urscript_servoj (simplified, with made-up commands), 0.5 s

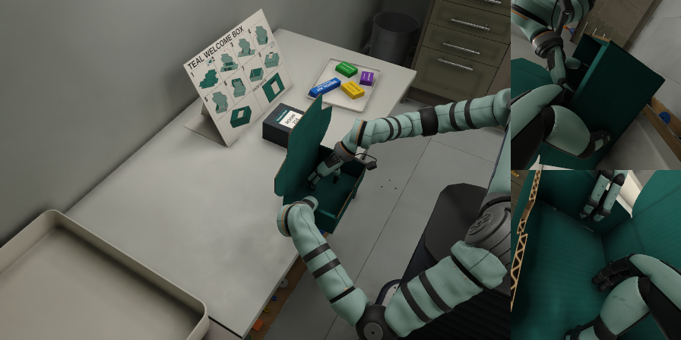R joints 53 20 -45 98 62 -87 37, 495 37 859, 8 -4 -100, 62 79 2, 62, tips 13 -1 104, 17 74 105, 3 72 105. L joints 31 41 -13 100 111 -89 -38, 487 177 872, 23 -21 -95, -1 98 -21, 3, tips 13 -32 102, 17 -47 104, 3 -48 105. Torso joints 231. Base. Camera 225 883 1860, 35 -58 -73, -86 -51 0
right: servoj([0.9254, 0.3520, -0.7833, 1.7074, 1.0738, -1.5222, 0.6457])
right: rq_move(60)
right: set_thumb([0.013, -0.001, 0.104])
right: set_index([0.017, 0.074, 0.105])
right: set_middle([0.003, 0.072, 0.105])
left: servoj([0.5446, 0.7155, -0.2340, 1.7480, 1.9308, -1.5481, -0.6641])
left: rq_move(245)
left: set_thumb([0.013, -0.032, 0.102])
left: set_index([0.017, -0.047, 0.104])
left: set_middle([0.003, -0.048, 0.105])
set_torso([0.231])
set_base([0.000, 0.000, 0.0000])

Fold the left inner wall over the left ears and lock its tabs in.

right: servoj([0.9057, 0.3505, -0.7897, 1.6952, 1.0417, -1.4802, 0.6202])
right: rq_move(122)
right: set_thumb([0.015, 0.017, 0.104])
right: set_index([0.018, 0.072, 0.106])
left: servoj([0.5072, 0.7051, -0.2281, 1.8576, 1.7467, -1.4941, -0.6787])
left: rq_move(255)
left: set_thumb([0.015, -0.047, 0.096])
left: set_index([0.017, -0.036, 0.100])
left: set_middle([0.003, -0.042, 0.101])
